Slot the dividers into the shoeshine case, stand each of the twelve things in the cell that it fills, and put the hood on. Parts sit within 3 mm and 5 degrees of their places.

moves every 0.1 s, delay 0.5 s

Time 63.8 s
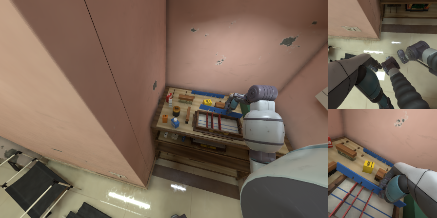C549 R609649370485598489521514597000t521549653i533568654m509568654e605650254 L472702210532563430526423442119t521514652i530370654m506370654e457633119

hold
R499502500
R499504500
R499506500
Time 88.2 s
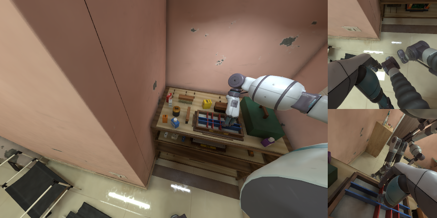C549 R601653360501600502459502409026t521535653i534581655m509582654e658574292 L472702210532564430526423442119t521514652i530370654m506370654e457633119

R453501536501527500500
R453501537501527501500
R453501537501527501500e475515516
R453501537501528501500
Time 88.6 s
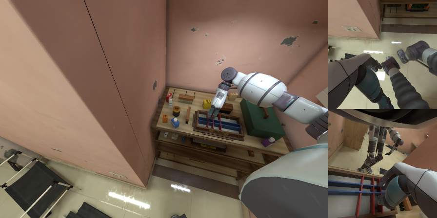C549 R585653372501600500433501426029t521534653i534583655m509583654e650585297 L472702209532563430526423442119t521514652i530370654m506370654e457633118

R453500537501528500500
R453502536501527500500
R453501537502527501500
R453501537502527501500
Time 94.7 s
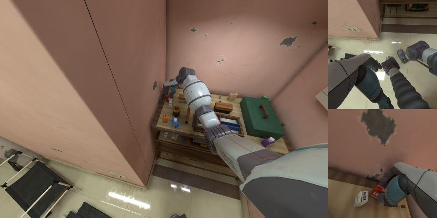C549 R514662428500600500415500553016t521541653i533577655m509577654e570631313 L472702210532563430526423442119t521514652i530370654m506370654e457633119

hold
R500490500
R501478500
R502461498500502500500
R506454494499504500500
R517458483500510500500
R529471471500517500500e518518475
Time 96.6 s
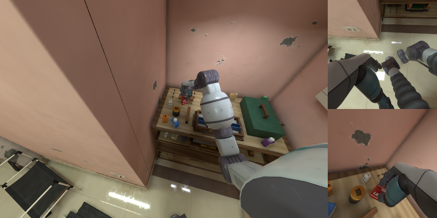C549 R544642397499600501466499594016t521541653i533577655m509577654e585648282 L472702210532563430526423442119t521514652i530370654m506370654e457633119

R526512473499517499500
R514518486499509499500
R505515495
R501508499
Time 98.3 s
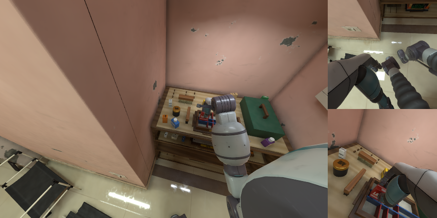C549 R572651368501600503525497597016t521541653i533577655m509577654e585657246 L472702210532563430526423442119t521514652i530370654m506370654e457633119

hold
R500507500
R500513500
R500516500e504500491
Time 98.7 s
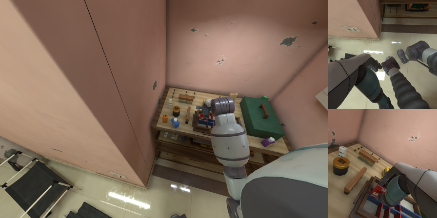C549 R572654368500600503525497597016t521541653i533577655m509577654e585658244 L472702210532563430526423442119t521514652i530370654m506370654e457633119

R500511500t501510497i499494498m500495498e510498494
R501506500t500503499i500498499m500498499e510498496
Rt500499500i500501500m500501500e505499498
hold
Ri500501500m500501500
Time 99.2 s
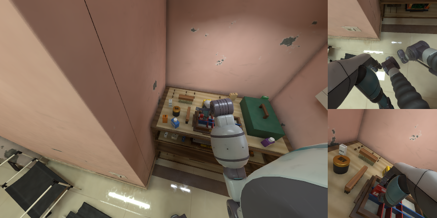C549 R572657368500600503525497597016t521541653i533577655m509577654e585658243 L472702210532563430526423442119t521514652i530370654m506370654e457633119

Rt500499500i500501500m500501500
Rt500498500i500503500m500502500
Rm500502500
Rt500498500
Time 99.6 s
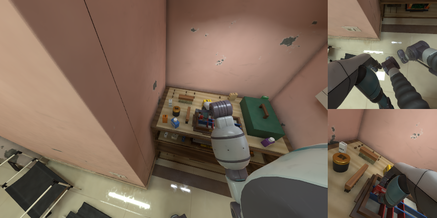C549 R572659368500600503525497597018t521539653i533578654m509579654e587657241 L472702210532563430526423442119t521514652i530370654m506370654e457633119

Rt500498500
hold
Rt501498500
hold
hold
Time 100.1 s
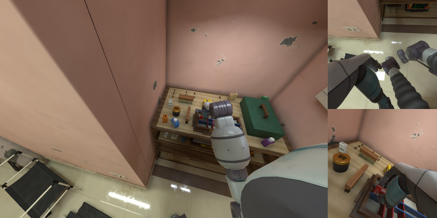C549 R572659368500600503525497597024t521537653i533581655m509581654e588657241 L472702210532563430526423442119t521514652i530370654m506370654e457633119

hold
R500492500
R499483501t500498500i500502500m500502500
R493472504500501500500t500494500i500506500m500506500
R485470507500503500500t500491500i500509500m500509500
R471480514499505500500t500489500i500511500m500511500
R460496519499507500500t500489500i500511500m500511500e474501532
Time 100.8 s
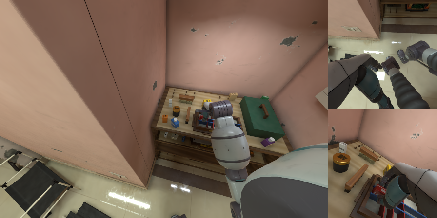C549 R572659368500600503525497597026t522535653i533581655m509581654e588657241 L472702210532563430526423442119t521514652i530370654m506370654e457633119

R453505523499507500500t500488500i500511500m500511500e479498532
R452507523499507500500t500491500i500508500m500508500e484496531
R452507523499508500500i500505500m500505500e480495532
R452508523499508501500e484494533
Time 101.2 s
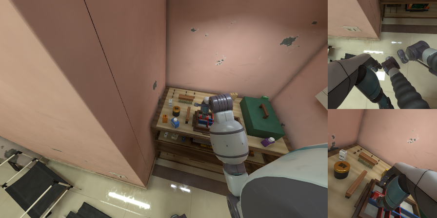C549 R566648371500600503528497596043t521526653i533590655m509590654e583657251 L472702210532564430526423442119t521514652i530370654m506370654e457633119

R453508523499507501500e481493532
R456506522500507501500e483492531
R464505517500506501500e489492526
R475504512500504500500e494494520
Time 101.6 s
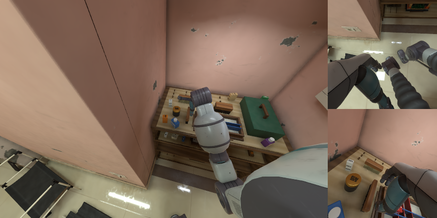C549 R548651380501600501538499592066t521515653i534601655m509601654e575656264 L472702210532564430526423442119t521514652i530370654m506370654e457633119

R487502506e496497510
hold
R500499500500500501500
hold
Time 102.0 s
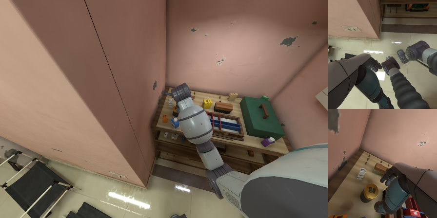C549 R530653388500600500547500588067t521514653i534602655m509602654e569653276 L472702209532563430526423442119t521514652i530370654m506370654e458633119

R500500500
R500504500
R500511500
R501517500t500505500i500497500m500497500
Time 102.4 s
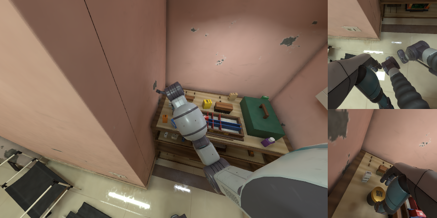C549 R527654389500600500549500587067t521514653i534602655m509602654e568652279 L472702210532564430526423442119t521514652i530370654m506370654e457633119

R500518500t500507500i500495500m500495500
R500514500i500495500
Rt500504500i500495500m500495500
Rt500500501i500499500m500499500
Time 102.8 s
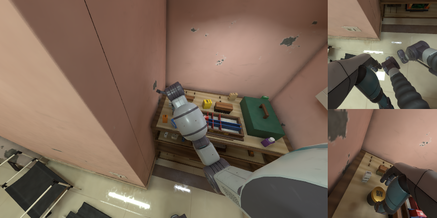C549 R527655389500600500549500587067t521514653i534602655m509602654e568652279 L472702210532563430526423442119t521514652i530370654m506370654e457633119

Rt500506500i500497500m500497500
Rt500501500i500497500
Rt500504500i500495500m500495500
Rt500498500i500495500
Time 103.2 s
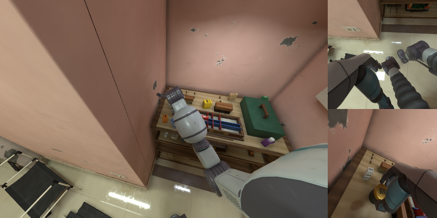C549 R527661389500600499549501587056t521521653i534597655m509597654e568653276 L472702209532563430526423442119t521514652i530370654m506370654e457633119

Rt500501500i500499500m500501500
Rt500508499i500498500m500499500
Rt501516498i499495499m500496499
Rt501519497i499492499m500492498
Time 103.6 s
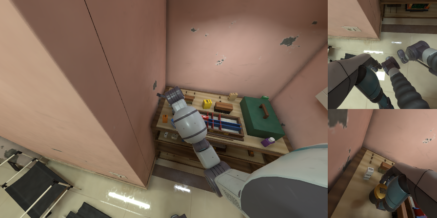C549 R527661390500600500549500587051t521522653i534594655m509595654e568653276 L472702210532563430526423442119t521514652i530370654m506370654e457633119

Ri499492498
Rt501518497i499489498m500490498
hold
hold
hold
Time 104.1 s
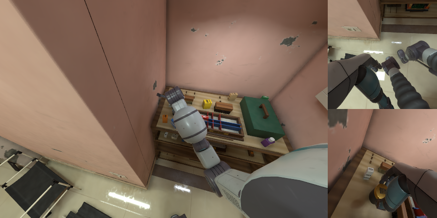C549 R527661390500600500549500587049t521524653i534592655m509593654e568653276 L472702210532563430526423442119t521514652i530370654m506370654e457633119

R500489500
R502477500500501500500
R509462499501507500500
R518457496500514500500e493492518
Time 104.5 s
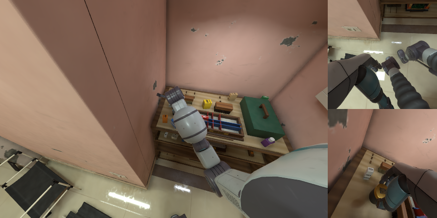C549 R527661390500600500549500587047t521524653i534591655m509592654e568653276 L472702210532563430526423442119t521514652i530370654m506370654e457633119

R529462494500523500500e491493517
R538474493499529500500e486495512
R541486492499533500500e459502500
R542488492499534499500e433501495
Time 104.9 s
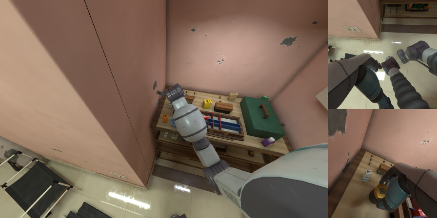C549 R528653389500600500552500586047t521524653i534591655m509592654e567652278 L472702209532563430526423442119t521514652i530370654m506370654e457633119

R541491490499534499500e424497495
R541491490499533498500e432490503
R542491491499533498500e443485510
R543492491499534498500e451480517
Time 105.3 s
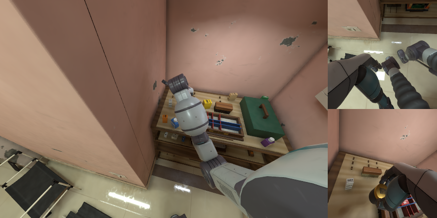C549 R540642387499600500575501566047t521524653i534591655m509592654e564651283 L472702210532563430526423442119t521514652i530370654m506370654e457633119

R542492491499534498500t502519496i499491498e459477521
R539495491499531498500e467477522
R528503494499522498500e483486514
R516512497499513498500e497496504
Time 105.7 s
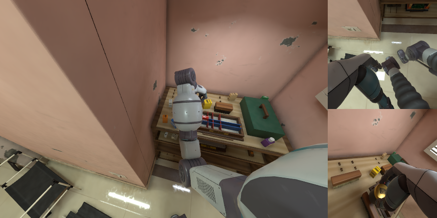C549 R556638384498600500596502527047t521524653i534591655m509592654e538650282 L472702210532563430526423442119t521514652i530370654m506370654e458633119

R507513498499506498500
hold
hold
hold
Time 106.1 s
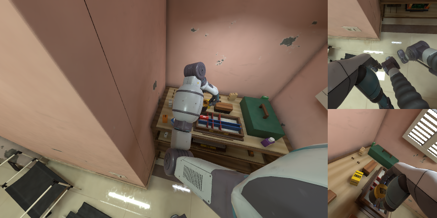C549 R572636380498600500599502483047t521524653i534591654m509592655e520641289 L472702210532563430526423442119t521514652i530370654m506370654e457633119

R500500500
R501504501499500500500
R501512501498500500500
R501518501498500500500e507506496
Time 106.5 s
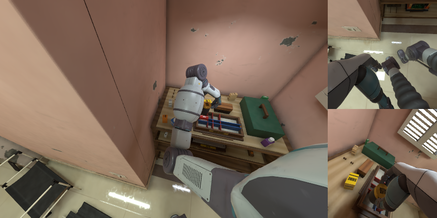C549 R574639380499600500597501476047t522524653i534591654m509592655e520640290 L472702210532563430526423442119t521514652i530370654m506370654e457633119

R500521500e511509493
R501518500e512508492
R500515500e508506493
R500512500e507505495
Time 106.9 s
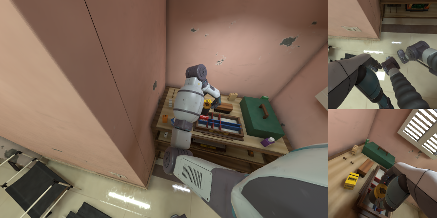C549 R575641380500600498597500476047t522524653i534591654m509592655e520641290 L472702210532563430526423442119t521514652i530370654m506370654e457633119

R500512500e507505495
R500508500e506503497
hold
hold
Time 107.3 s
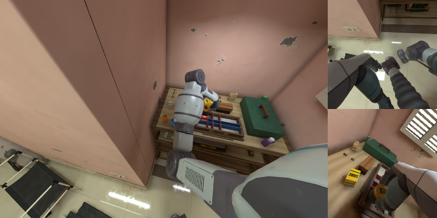C549 R575648380500600497597500476047t522524653i534591654m509592655e523643288 L472702210532564430526423442119t521514652i530370654m506370654e457633119

hold
hold
hold
R500507500e504503497
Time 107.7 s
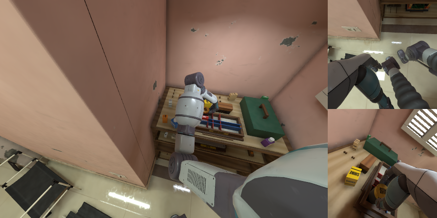C549 R575653380500600497597500475047t522524653i534591654m509592655e526645285 L472702210532563430526423442119t521514652i530370654m506370654e457633119

R500513500e508505495
R500515500e510506494
R500510500t502514498i499493499m500493498e508504496
R501506499t501505500i500498500m500498500
R501503499t500499500i500501500m500501500
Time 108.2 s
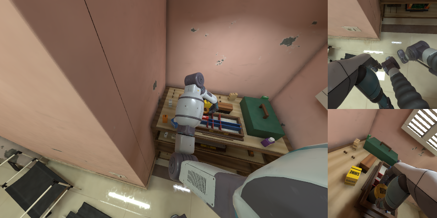C549 R575652380500600498597500476047t522524653i534591654m509592655e526645285 L472702210532563430526423442119t521514652i530370654m506370654e457633119

hold
Ri500501500m500501500
Rt500499500i500501500m500501500
Rt500497500i500503500m500503500
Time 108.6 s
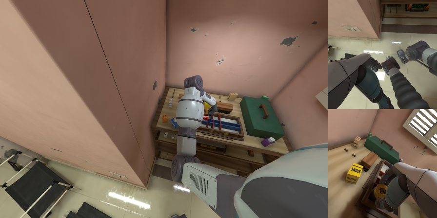C549 R575657380500600497597500476047t522524653i534591654m509592655e529647283 L472702210532564430526423442119t521514652i530370654m506370654e457633119

Rt500495500i500505500m500505500
Ri500503500m500503500
Rt500498500m500501500
hold
Rt500501500
Rm500499500
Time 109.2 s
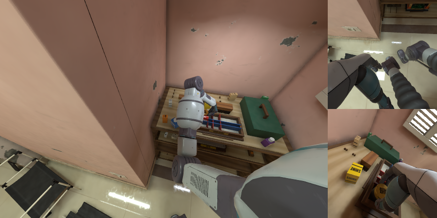C549 R575658380500600498597500476053t522521653i534594655m509595655e529647283 L472702210532563430526423442119t521514652i530370654m506370654e457633119

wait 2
R500491500e494496505
R502481501t500502500i499498500m500498500e491493508
R511471502501498500500t500505500i499495500m500494500e498494511
R524471502502495500500t500509500i500491500m500491500e515499510
R540480503503492499500t499511500i500490500m500490500e539507505
R552491505504490499500t499510500i500494500m500494500e540509499
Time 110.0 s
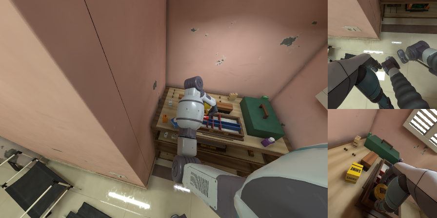C549 R575658380500600498597500476058t522519653i534597655m509597655e529647283 L472702210532563430526423442119t521514652i530370654m506370654e457633119

R558499505505489499500t500504500i500495500m500494500e535509496
R558500505505489500500t500503500i500496500e531507496
R558500505506489500500t500503499m500497499e539507494
R558500506506489500500t500501500i500499500m500499500e547506492
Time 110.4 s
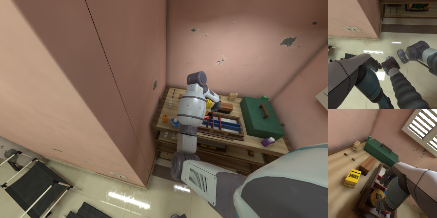C549 R581647381500600499598500480045t522525654i534591655m509590655e534646287 L472702210532563430526423442119t521514652i530370654m506370654e458633119

R559501507506489500500t500501500i500499500e547504493
R559501509505489500500e542502495
R558501511505489500500e538499498
R557501513506489500500e537497500
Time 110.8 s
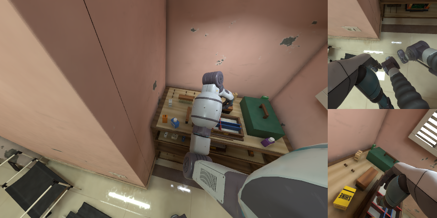C549 R603646383500600505600500495031t521532654i534584655m509583655e549649286 L472702209532563430526423442119t521514652i530370654m506370654e457633119

R557502514506490501500e537495501
R557502516506490501500
R557502517505490501500
R556503519505490501500
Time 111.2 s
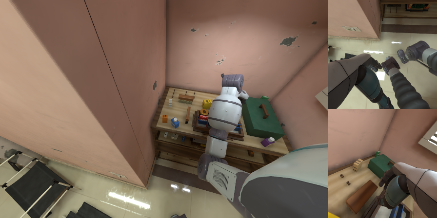C549 R626647387498599511600501510029t521533653i534582655m509583655e566650285 L472702210532564430526423442119t521514652i530370654m506370654e457633119

R555502520505490501500
R555502521506491501500
R555502522505491501500
R555503523505491501500
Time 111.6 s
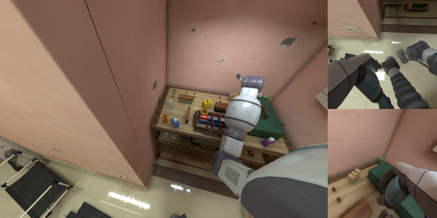C549 R649647393495598517597501524029t521533653i534582655m509583655e581647287 L472702210532564430526423442119t521514652i530370654m506370654e457633119

R555503524505491501500
R554504523505491502500
R554502523505491502500
R552502522505491502500
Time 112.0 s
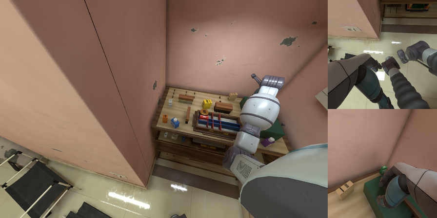C549 R668648400491597521593501536029t521533653i534582655m509583655e592642290 L472702210532564430526423442119t521514652i530370654m506370654e457633119

R543502518504493501500
R531502513503495501500
R516502507
hold
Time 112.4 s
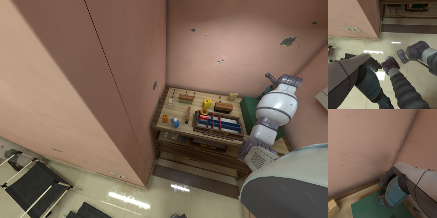C549 R689649409485596524588501547029t521533653i534582655m509582655e608631296 L472702210532563430526423442119t521514652i530370654m506370654e457633119

R500502500
hold
hold
hold
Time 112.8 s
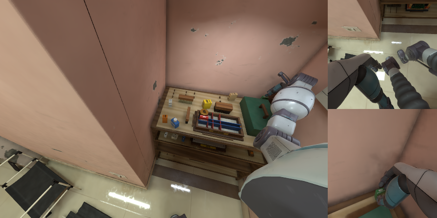C549 R706649417480594526582502557029t521533653i534582655m509582655e622617302 L472702210532564430526423442119t521514652i530370654m506370654e457633119

hold
R500501501
hold
hold
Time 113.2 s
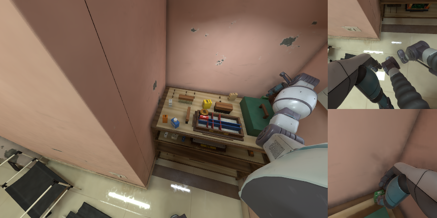C549 R708649417480594527582501557029t521533653i534582655m509582655e623616302 L472702210532563430526423442119t521514652i530370654m506370654e457633119

hold
R498487499
R492476498500501500500t500499500i500502500m500502500
R476473495499504499500t500497500i500503500m500503500
R458483491498506499500
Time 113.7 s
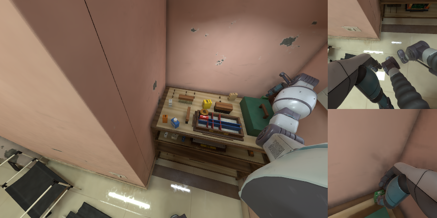C549 R708650418480594527582501557029t521533653i534582655m509582655e623616302 L472702210532563430526423442119t521514652i530370654m506370654e457633119

R445494488497507498500t500498500
R442500488497508498500
R441505488496509499500
R442505488496509499500
R441505488496508499500
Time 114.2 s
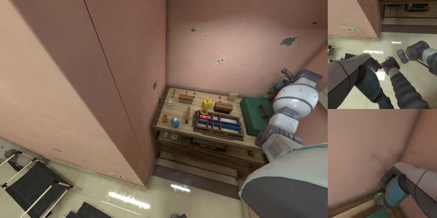C549 R704642417481594528583500555031t521532653i534584655m509584655e621618302 L472702210532564430526423442119t521514652i530370654m506370654e457633119

R441505487496508499500
R441505487495509500500
R441505488495509500500
R441505488495508499500
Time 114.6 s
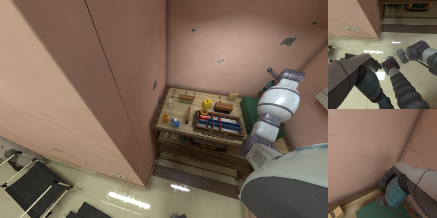C549 R683641412487596526589500545034t521531653i534585655m509585655e606632297 L472702210532563430526423442119t521514652i530370654m506370654e457633119

R441505488496508499500
R441504488496508500500
R441504488495509500500
R442504488495509500500e465506496
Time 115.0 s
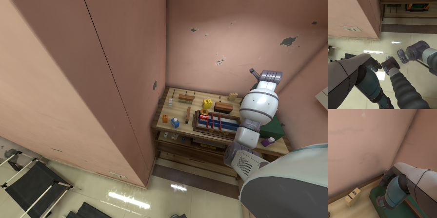C549 R657643406492597523595500532034t521531653i534585655m509585655e586642293 L472702210532563430526423442119t521514652i530370654m506370654e457633119

R442505488495509500500e466505495
R442505488495508500500e466504495
R441505488495508500500e463503496
R441505488495509500500e463501497
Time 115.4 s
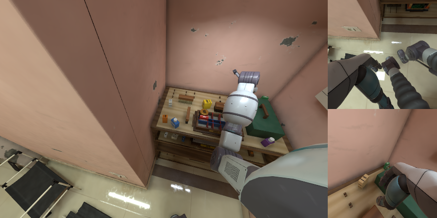C549 R637644401496598520597500523034t521531653i534585655m509585655e574646290 L472702210532563430526423442119t521514652i530370654m506370654e457633119

R441505488495509500500
R442504488495509500500
R442505488495509500500
R441504488496509501500e473498497
